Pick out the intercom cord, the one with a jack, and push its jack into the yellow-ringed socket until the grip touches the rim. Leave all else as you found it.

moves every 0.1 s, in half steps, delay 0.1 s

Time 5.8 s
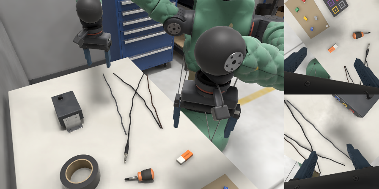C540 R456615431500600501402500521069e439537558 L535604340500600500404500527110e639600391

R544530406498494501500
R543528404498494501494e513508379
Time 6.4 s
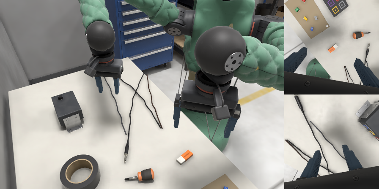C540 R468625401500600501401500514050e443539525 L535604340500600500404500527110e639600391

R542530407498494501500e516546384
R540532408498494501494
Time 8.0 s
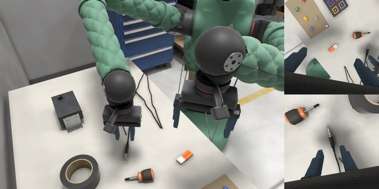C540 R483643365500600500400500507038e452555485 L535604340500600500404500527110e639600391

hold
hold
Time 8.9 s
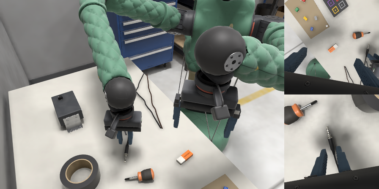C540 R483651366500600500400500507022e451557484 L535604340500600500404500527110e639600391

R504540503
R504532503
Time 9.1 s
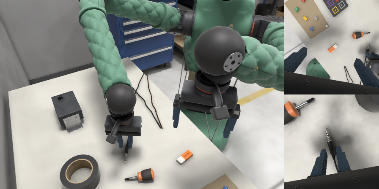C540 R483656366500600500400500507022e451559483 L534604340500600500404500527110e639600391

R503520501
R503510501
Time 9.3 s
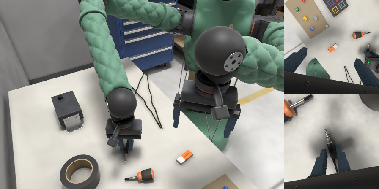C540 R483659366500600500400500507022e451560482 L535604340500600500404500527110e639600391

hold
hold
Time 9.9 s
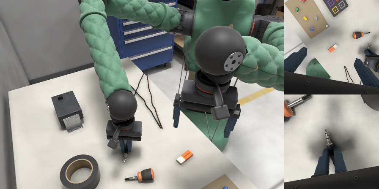C540 R483660366499600500400499507012e451561481 L535604340500600500404500527110e639600391

hold
R504490503
R504480503
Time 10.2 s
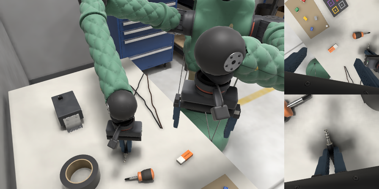C540 R483660366499600500400499507011e451561481 L535604340500600500404500527110e639600391

R502464504
R501452506
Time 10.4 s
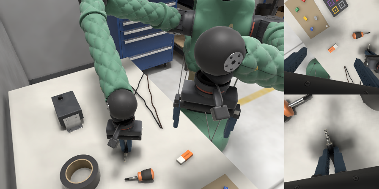C540 R483659366499600500400499507011e451560482 L534604340500600500404500527110e639600391

R498444510
R497448512502500499500
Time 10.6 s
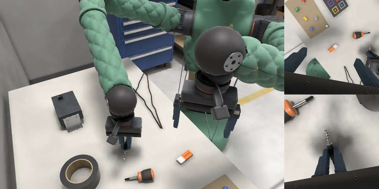C540 R483655366499600500400499507011e451558483 L535604340500600500404500527110e639600391

R498460510
R499474507
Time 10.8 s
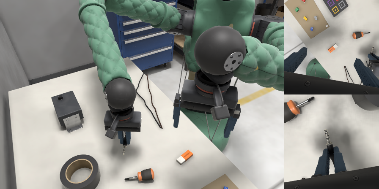C540 R483650367500600500400500507011e451556485 L535603340500600500404500527110e639600391

R500488504
hold
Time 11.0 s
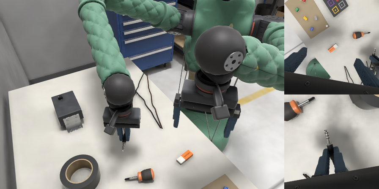C540 R483647368500600501400500507011e451555486 L535604340500600500404500527110e639600391

hold
hold
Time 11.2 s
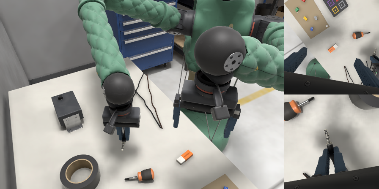C540 R482647368500600501400500507011e451555486 L535604340500600500404500527110e639600391

R494498505498506501500
R485504510498514501500
R469510519500526500500
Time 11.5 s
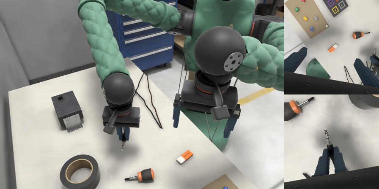C540 R482647368500600501400500508011e450555487 L535604340500600500404500527110e639600391

R457516527500538500500
R450516535500548500500
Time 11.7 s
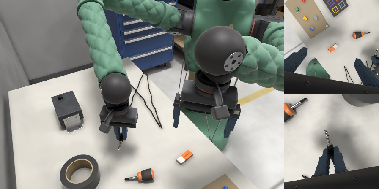C540 R479648370500600500401500516011e449555488 L535604340500600500404500527110e639600391

R450516539500554500500
R455514546500558500500
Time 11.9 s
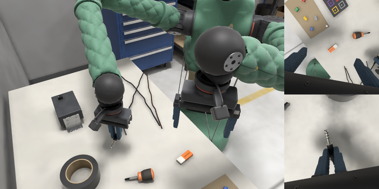C540 R472651374500600500407500537011e446555494 L534604340500600500404500527110e639600391

R461510552500560500500
R465508561500560500500
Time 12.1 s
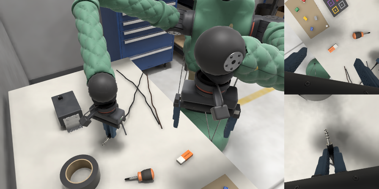C540 R469652377500600500414500551011e445554496 L535604340500600500404500527110e639600391

R470504567500558500500
R475500578500554500500
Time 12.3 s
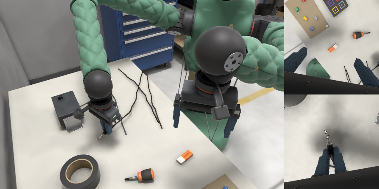C540 R464654385500600500431500572011e442552504 L535604340500600500404500527110e639600391

R477494586500544500500
R471488598500528500500
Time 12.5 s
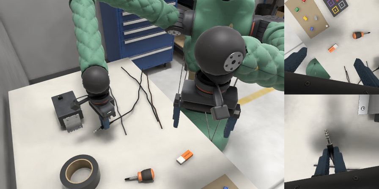C540 R462654390500600500442501581011e441551508 L535604340500600500404500527110e639600391

R466482600
R462476593
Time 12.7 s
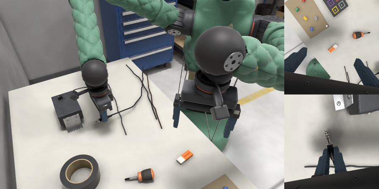C540 R459654400500600499451501587011e438550517 L535604340500600500404500527110e639600391

R461474581
R466474563e477522553
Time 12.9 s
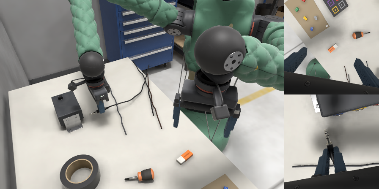C540 R455652410501600499452501588011e434551528 L535603340500600500404500527110e639600391

R473476546
R480480532
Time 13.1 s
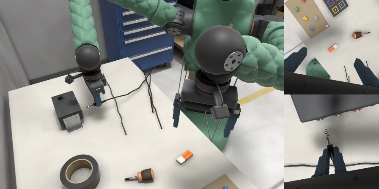C540 R451649417501600499452501588011e431552536 L535603340500600500404500527110e639600391

R488486521
R496490511
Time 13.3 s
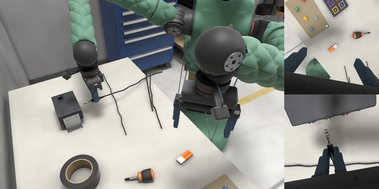C540 R448648420501600499452501588011e430554541 L535604340500600500404500527110e639600391

hold
hold
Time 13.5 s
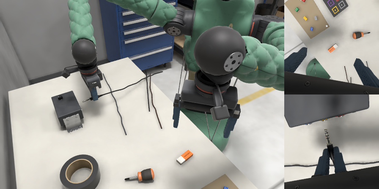C540 R447647421501600500452501588011e430554542 L534604340500600500404500527110e639600391

hold
hold
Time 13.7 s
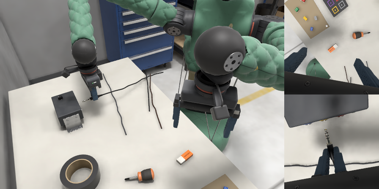C540 R447647421500600500452501588011e430554542 L534604340500600500404500527110e639600391

hold
hold
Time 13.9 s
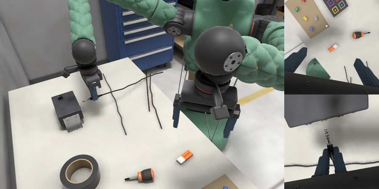C540 R447647421501600500452501588011e430554542 L534604340500600500404500527110e639600391

hold
hold
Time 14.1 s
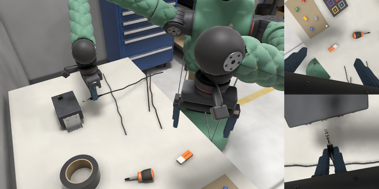C540 R447647421501600500452501588011e430554542 L534604340500600500404500527110e639600391

hold
hold
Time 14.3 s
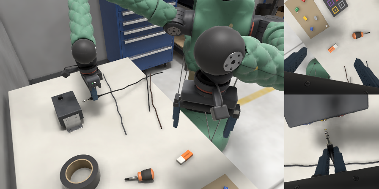C540 R447647421501600500452501588011e430554542 L534604340500600500404500527110e639600391

hold
hold
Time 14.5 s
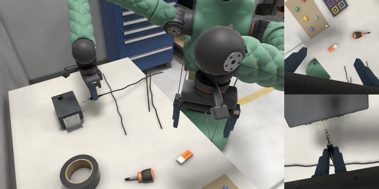C540 R447647421501600500452501588011e430554542 L534604340500600500404500527110e639600391

hold
hold
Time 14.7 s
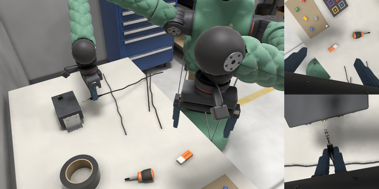C540 R447647421501600500452501588011e430554542 L534604340500600500404500527110e639600391

hold
hold
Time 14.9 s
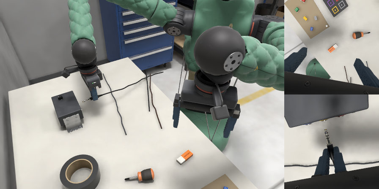C540 R447647421501600500452501588011e430554542 L534604340500600500404500527110e639600391

hold
hold
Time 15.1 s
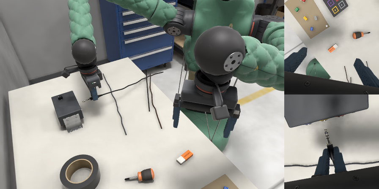C540 R447647421501600500452501588011e430554542 L534604340500600500404500527110e639600391

hold
hold
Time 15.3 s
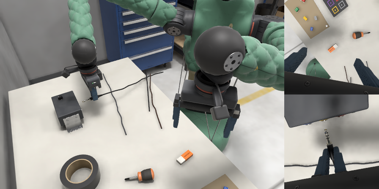C540 R447647421501600500452501588011e430554542 L534604340500600500404500527110e639600391

hold
hold
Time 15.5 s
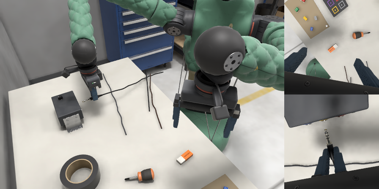C540 R447647421501600500452501588011e430554542 L534604340500600500404500527110e639600391

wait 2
R503498501
R501500502
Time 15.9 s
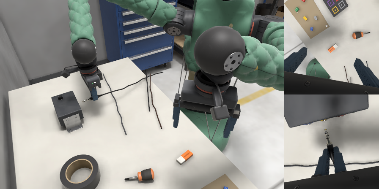C540 R447647421501600500452501588011e430554542 L534604340500600500404500527110e639600391

R500504500
R498506501
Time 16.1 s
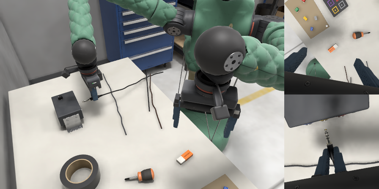C540 R447647421501600500452501588011e430554542 L535604340500600500404500527110e639600391

R498508501501500502500
R497506499
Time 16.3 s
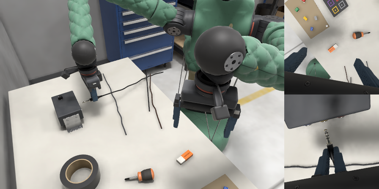C540 R447649421500600500452500588011e429554542 L535604340500600500404500527110e639600391

R496504497
R494502496
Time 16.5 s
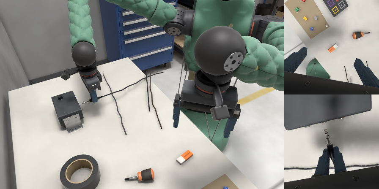C540 R446650421500600500452500588011e429554541 L535604340500600500404500527110e639600391

R492500497
R490496498
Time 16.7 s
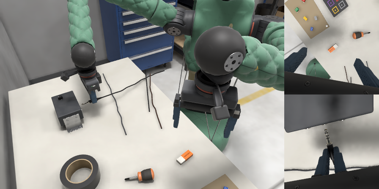C540 R445650420500600500452500588011e429555540 L535604340500600500404500527110e639600391

R492496497
R492496497
